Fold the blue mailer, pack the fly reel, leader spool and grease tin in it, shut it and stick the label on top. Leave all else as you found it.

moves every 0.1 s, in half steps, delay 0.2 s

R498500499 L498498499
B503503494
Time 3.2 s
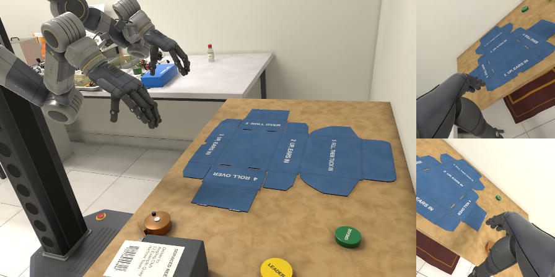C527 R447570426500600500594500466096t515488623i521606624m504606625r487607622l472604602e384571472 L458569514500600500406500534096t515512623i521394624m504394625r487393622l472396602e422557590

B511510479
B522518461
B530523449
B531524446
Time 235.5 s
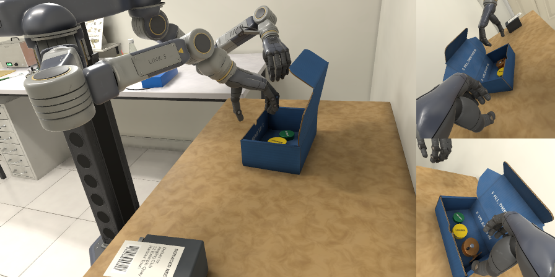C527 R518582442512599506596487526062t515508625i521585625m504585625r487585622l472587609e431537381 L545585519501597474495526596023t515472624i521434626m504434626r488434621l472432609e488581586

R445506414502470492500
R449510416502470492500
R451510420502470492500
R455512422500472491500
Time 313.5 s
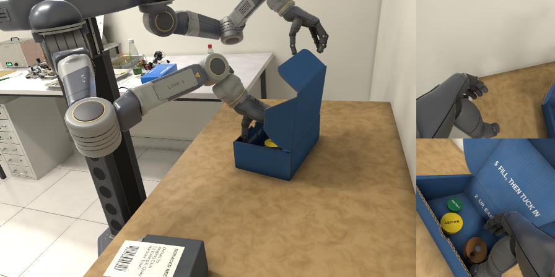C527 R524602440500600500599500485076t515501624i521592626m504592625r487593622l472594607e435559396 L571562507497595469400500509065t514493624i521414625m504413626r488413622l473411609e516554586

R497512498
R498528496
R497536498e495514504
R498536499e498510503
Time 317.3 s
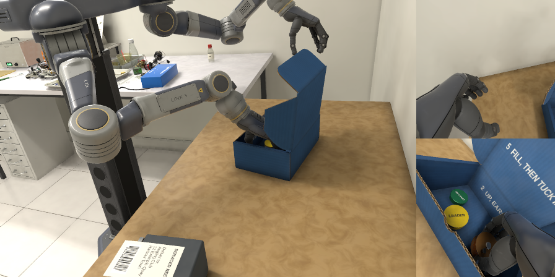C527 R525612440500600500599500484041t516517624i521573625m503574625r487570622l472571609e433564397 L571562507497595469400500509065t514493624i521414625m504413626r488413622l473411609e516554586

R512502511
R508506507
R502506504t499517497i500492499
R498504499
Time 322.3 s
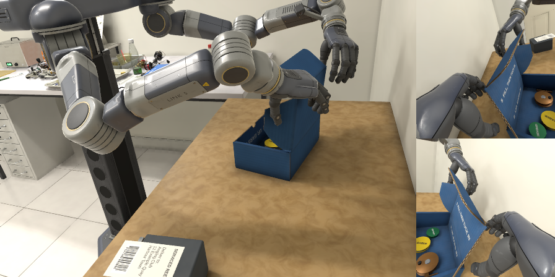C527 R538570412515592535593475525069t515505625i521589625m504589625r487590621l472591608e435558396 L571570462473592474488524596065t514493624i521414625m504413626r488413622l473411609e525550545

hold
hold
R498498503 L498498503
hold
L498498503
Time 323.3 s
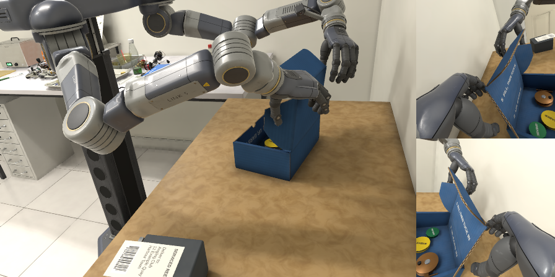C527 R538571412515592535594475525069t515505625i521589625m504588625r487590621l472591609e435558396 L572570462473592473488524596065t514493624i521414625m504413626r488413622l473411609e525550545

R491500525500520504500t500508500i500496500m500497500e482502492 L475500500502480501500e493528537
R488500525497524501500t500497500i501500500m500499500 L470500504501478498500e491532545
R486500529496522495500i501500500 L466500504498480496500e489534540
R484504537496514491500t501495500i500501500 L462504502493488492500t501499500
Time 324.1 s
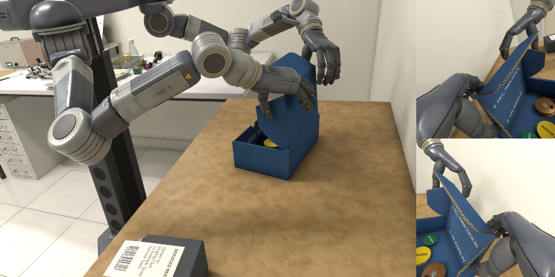C527 R534572423525593528596472507065t514505624i521586625m504586626r487587621l473589609e426563394 L561572462483593467472528592066t514495624i521414625m504413626r488413622l473411609e521563559

R469524526485492482500 L466522520488510481500
R471528523487496483500t503502500 L470528520488504481500t503497501
R473530519488496481500t503502500e457540519 L471530518488502481500t502497500e457548526
R475532516489498482500t503503500 L475532516489502482500t502497500
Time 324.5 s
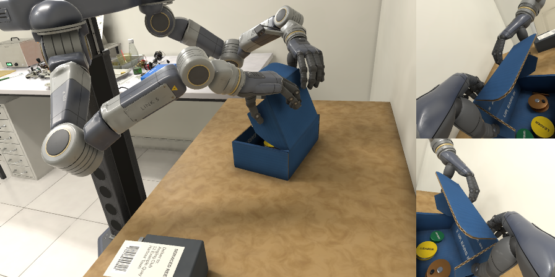C527 R529576429535591521590461519066t514505624i521586625m504586625r487587621l473589609e419572397 L553576465493591459485539591066t515494625i521414625m504413626r488413622l473411609e514574565

R476534514489498482500 L478536515489502482500
R484526512491498488500t502503500 L484526512491502488500t501498500
R494512506496500495500
R499502502 L497502501
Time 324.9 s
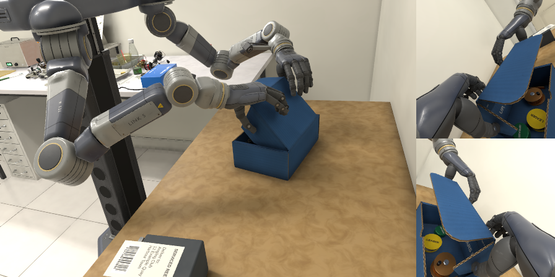C527 R524583433547587513584451525065t515506624i521586625m504586626r487587621l473589609e409582403 L548583468505587452492549587064t516493625i521414625m504413626r488413622l473411609e504585570

L498500499500500500500
hold
R495500497 L502500505
R492500491t502501501 L507500511t500499500
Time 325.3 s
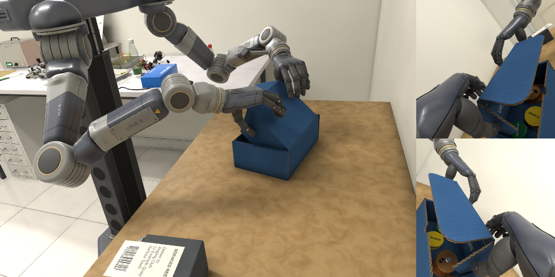C527 R523584433549587512583450526064t515507624i521586625m504586625r487587621l473589609e407583404 L547584469507586450494550586064t516492625i521414625m504413626r488413622l473411609e501587571

R492498491 L514486512
R496498495 L520464509
Rt499500500 L517440514504494505500t499501500
Rt498499500 L506422522512488511500e547442515
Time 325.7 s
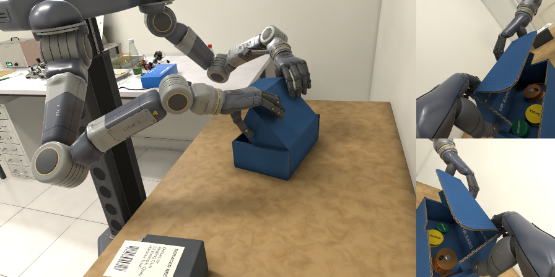C527 R522584432549587512583450525063t517508625i521587625m504586626r487587621l473589609e406583404 L549583470507586450494551586063t516492625i521414625m504413626r488413622l473411609e502586571

L494418522518482517500
L486428517520478521500t500501500
R497500501 L473450499525476525500
L460474477529472530500
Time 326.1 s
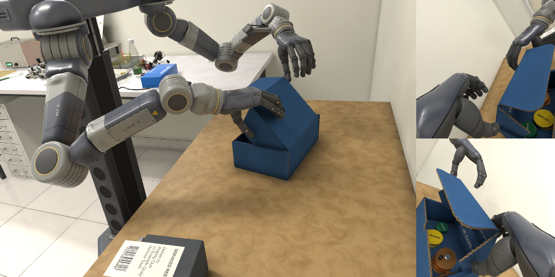C527 R522584431549586512583450525064t515507625i521587625m504586625r487587621l473589609e406583404 L551568474504590457483543589064t515492625i521414625m504413626r488413622l473411609e511575573

L445490455532468532500
L434496438532466532500
L432506434531468531500e535438418
Ri500498500 L437524441531468531500e522452421
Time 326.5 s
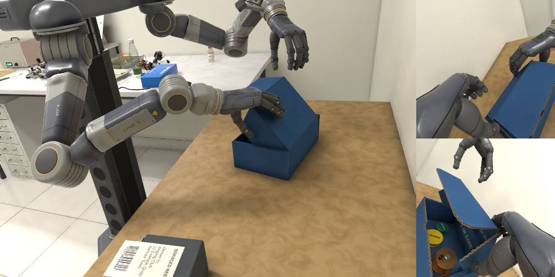C527 R522584431549587512583450525064t515507625i521587625m504586625r487587621l473589609e406583404 L543562471490597477458517589064t515493625i521414625m504413626r488413622l473411609e520561568

L455542461523474524500e507482442
L479554481513486514500
L493548496505494507500
L499528502
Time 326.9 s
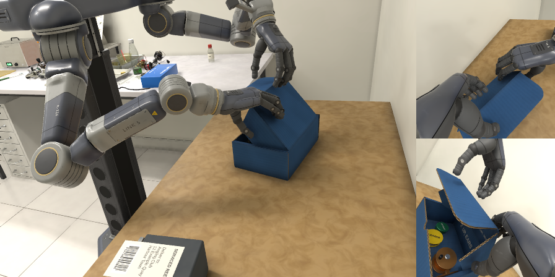C527 R522584431549586512583450525064t515507625i521587625m504586625r487587621l473589609e406583404 L529567459473596494438488578064t515493625i521414625m504413626r488413622l473411609e525552552

L498514503
Ri500501500
Lm500501500
hold
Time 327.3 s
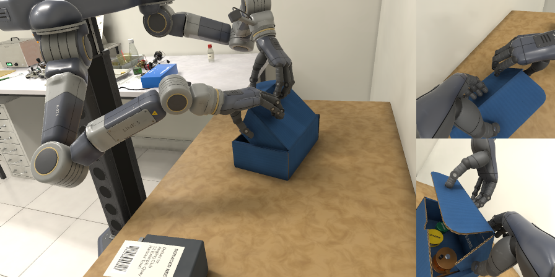C527 R522584431549587512583450525063t515507625i521586625m504586626r487587621l473589609e406583404 L529574458470595495437484576065t515493625i521414625m504413626r488413622l473411609e524555552

hold
R498490495
R503480483
R506466469
R509454455
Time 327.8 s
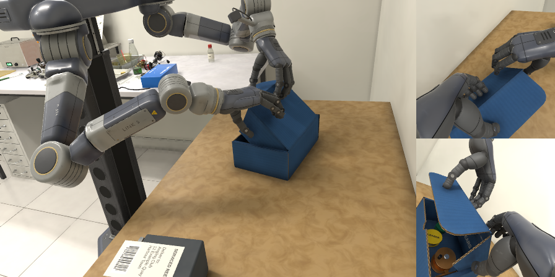C527 R522583430549587512583450525064t515507625i521586625m504586626r487587621l473589609e406583404 L529574458470595495437484576065t515493625i521414625m504413625r488413622l473411609e524555552

R526466455493490501500 Lm500502500
R551488467484474505500
R574508475475464507500
R592518476473458508500
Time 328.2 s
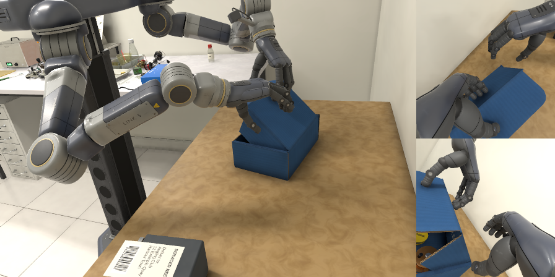C527 R525576422548587512582451529064t515507625i521586625m504586625r487587621l473589609e409576399 L529574458470595495437484576065t515493625i521414625m504413625r488413622l473411609e524555552

R589524484471454507500
R579528494471454507500
R569538516472456505500e610446537
R564548541472458505500
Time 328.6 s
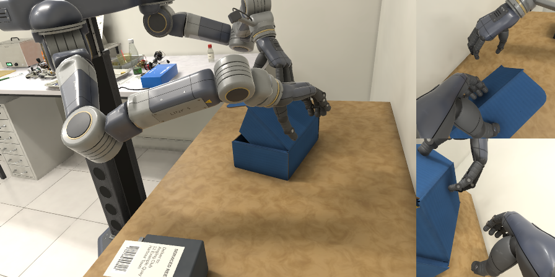C527 R545581417539592508568466565064t515507625i521586625m504586625r487587621l473589609e432563397 L529574458470595495437484576065t515493625i521414625m504414625r488413622l473411609e524555552

R548558550476468505500
R520564546485480503500
R494566536493490501500
R475564527497496501500
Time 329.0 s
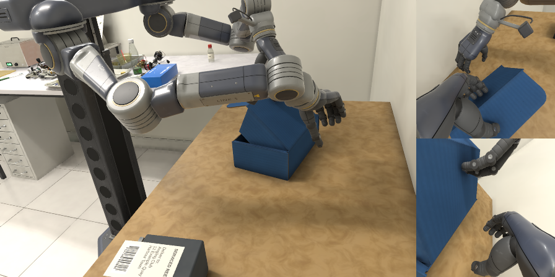C527 R558592425533594501548482586064t515507625i521586625m504586625r487587621l473589609e454554407 L529574458470595495437484576065t515493625i521414625m504413625r488413622l473411609e524555552

R473546519 Lm499501499
R481522512
R492504507
hold
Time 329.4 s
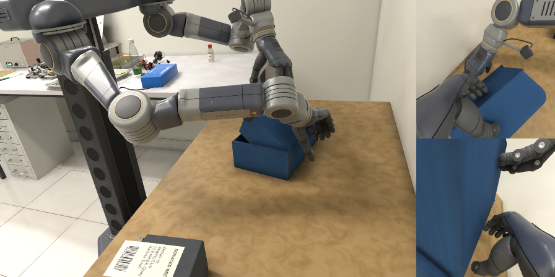C527 R554604430533595500545484588064t515507625i521586625m504586625r487587621l473589609e452562409 L529574458470595495437484576065t515493625i521414625m504413625r488413622l473411609e524555552

R497498501
Lm500501501
hold
L496504502497500494500
L494510506490498485500
L494514506488498481500m501501500
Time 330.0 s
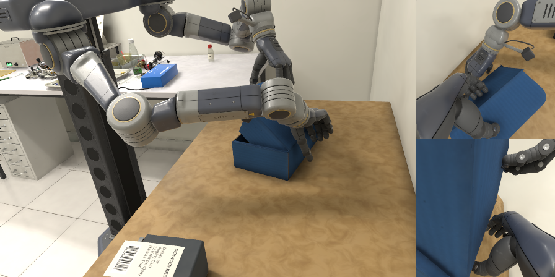C527 R553604430533595500545484588064t515507625i521586625m504586625r487587621l473589609e451563409 L529574458470595495437484576065t515493625i521414625m503414625r488413622l473411609e524555552

L495516504488500481500
L498516503488500484500
L499516502490500485500e490520522
Re501494498 L501514498492500486500m500499500
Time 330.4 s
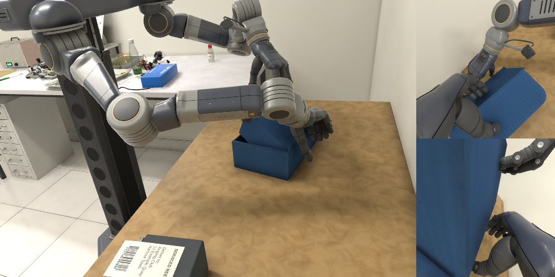C527 R553604431533595500545484588064t515507625i521586625m504586625r487587621l473589609e451563409 L529577459482598487435498576064t515493625i521414625m504414625r488413622l473411609e522560557

L504512498494500490500
L502508497496500495500t499499500
hold
L500502500498500499500t499499500
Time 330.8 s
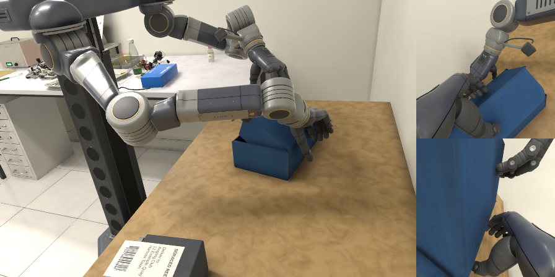C527 R553604431533594500545484588064t515507625i521586625m504586625r487587621l473589609e451562408 L529580458491598481436509576065t516493624i521414625m504414625r488413622l473411609e521564561

Lt499499500
hold
Lt499500500i500501500m500501500
L499504502495500493500i500505500m500505500r500504500l500504500
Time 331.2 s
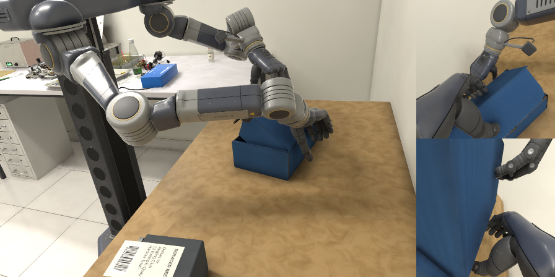C527 R553604430533595500545484588064t515507625i521586625m504586625r487587621l473589609e451562408 L530580458492598480436510576065t515493624i521414625m504414625r488413622l473411609e520565561

L501508503489500482500
L499512502483500477500i500505500m500505500r500504500l500504500
L498514503483500474500t499498500i500501500m499500500r500507500l500506500
L494516506478500469500t500491500i499503500m499500500
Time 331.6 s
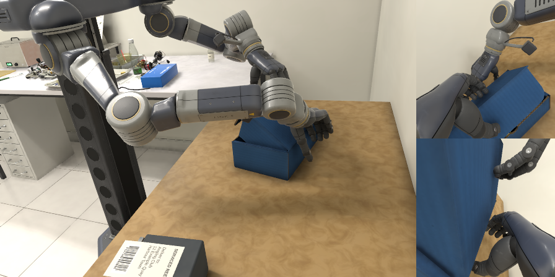C527 R553604430533595500545484588064t515507625i521586625m504586625r487587621l473589609e451562408 L530581458498597476436517575061t516494624i521418625m504418625r488416622l473415610e519567563

L490518510473500462500e436568544
L488512509478500469500t499491500i500503500m500502500r500503499l500502500
L491502504490500485500t499493500i500504500m500504500r500504499l500503500
Lt499494500i500504500m500505500r500504500l500504500
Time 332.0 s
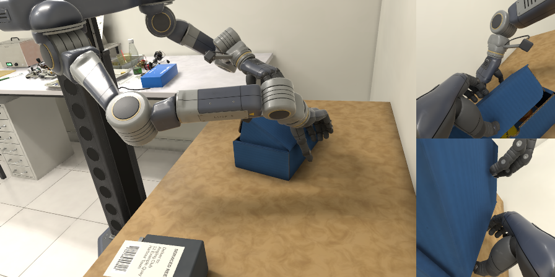C527 R553604430533595500545484588064t515507625i521586625m504586625r487587621l473589609e451562408 L530584459519590461443542570055t516489624i521421625m504419625r488422622l473421609e509579571

L499502497498500499500t500494500i500504500m500504500r500504500l500504500
Lt500493499i500504499m500504499r500503500l500504500
Ri501500500 Lt500494499r500503500
Lt500497500i500503500m500501500
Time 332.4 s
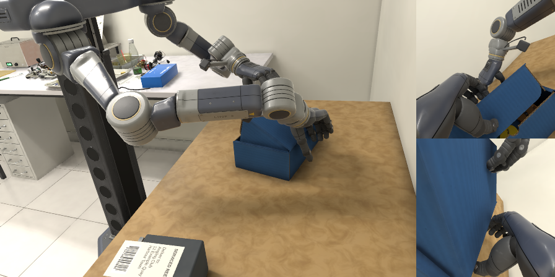C527 R553604430533595500545484588064t515507625i521586625m504586625r487587621l473589609e451562408 L529585459525587458446549568048t515486625i521424625m504423625r488426622l473424609e505583572

L501502498502502504500t500498500
Ri501501500 L504504498505502507500t501499500i500502500
L503510499502500504500
L496514502497500494500t500498500i500501500m500499500
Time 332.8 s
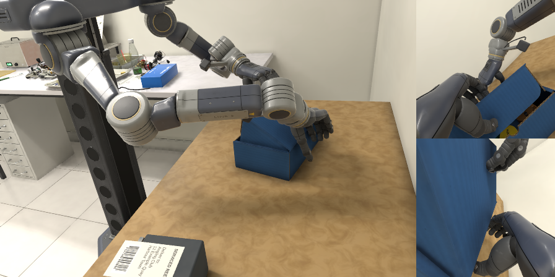C527 R553604430533595500545484588064t515507625i521586625m504586625r487587621l473589609e451562408 L529585459524587457446548569046t515485624i521424625m504425625r488430622l473427609e505582572

L490518506492500486500t500498500i500500501
L488520509488500481500
L489516507490500485500i500501500
Lt499498500
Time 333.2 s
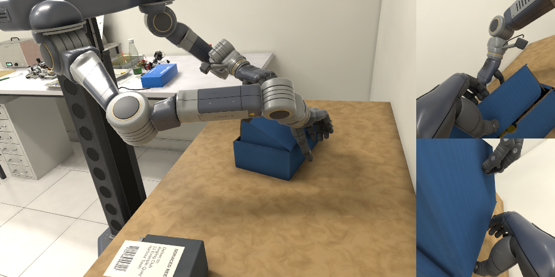C527 R553604430533595500545484588064t515507625i521587625m504586625r487587621l473589609e451562408 L529587459525587457447550568048t516487624i521424625m504425625r488430622l473427609e502585574

hold
hold
L496502502520498525500
L494504503539494552500e604420453
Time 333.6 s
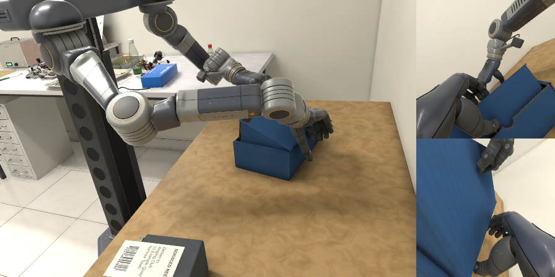C527 R553604430533595500545484588064t515507625i521587625m504586625r487587621l473589609e451562408 L528589460532582452451558565049t516487625i521423626m504424625r488429622l473427609e495590576

L490508501543494554500
Ri499500500 L490516501534496545500i500498500m500498501r500494500l500492500
Ri499500500 L489524503519498527500t500499500m501498500r500493500
L491526504r500492500e501502498
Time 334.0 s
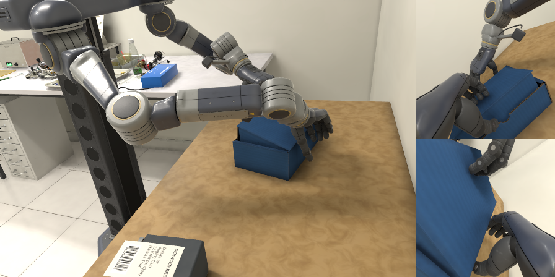C527 R553604431533595500545484588064t515507625i522587625m504586625r487587621l473589609e451562408 L527590461512594469438532572047t515486625i521424626m504424625r488428622l473427609e510578568

L491526504r500497500e493508508
L495520502
L497512501
hold
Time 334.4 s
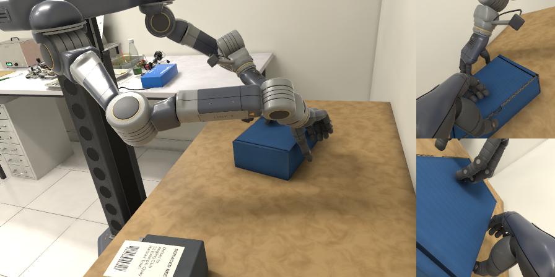C527 R553604431533595500545484588064t515507625i521587625m504586625r487587621l473589609e451562408 L525596462497598481434512574049t515485625i521422626m504420625r488421622l473419610e512576566

Lm500502501
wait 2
L497506501m499502502
Re502508497 Le505508496
R497496501e503514495 Lm499502502e511514493
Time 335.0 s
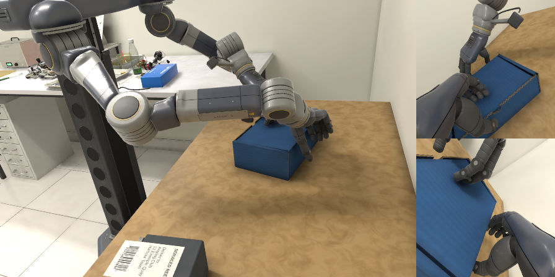C527 R553604431533595500545484588064t515507625i521587625m504586625r487587621l473589609e451562408 L525596462498598480434513574049t515485625i521422626m505421625r488421622l473419610e512577566

Re503518495 Lm500502501e514518492
R500496500e503518495 Lm500503501e514518492
Re503518495 Le514518492
R499500502e505516496 Le511516493
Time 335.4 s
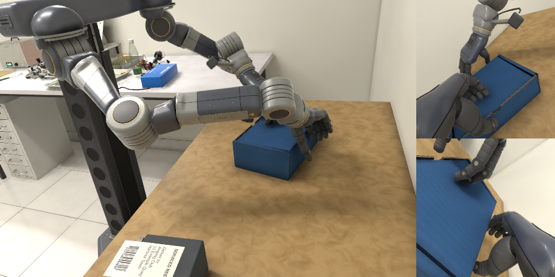C527 R553604431533595500545484588064t515507625i521587625m504586625r487587621l473589609e451565407 L525596462498598480434514574048t515485625i521422626m504421625r488421622l473419610e514579565

Re504512498 Le508512493
L497510501
hold
hold
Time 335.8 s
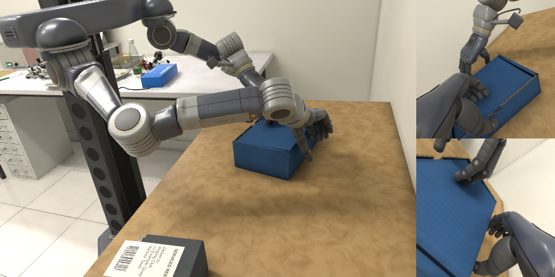C527 R553604431533595500545484588064t515507625i521587625m504586625r487587621l473589609e451568406 L525596462498598480434514574048t515485625i521422626m504421626r488421622l473419610e516582564

hold
R502488497i500498500m500498500r500498500l500499500 L496498502m499503500r500501500
R507472492t500508500i500490500m500490500r500490500l500490500 L496486502
R502446485t500510500i500488500m500488500r500488500l500488500 L499470502
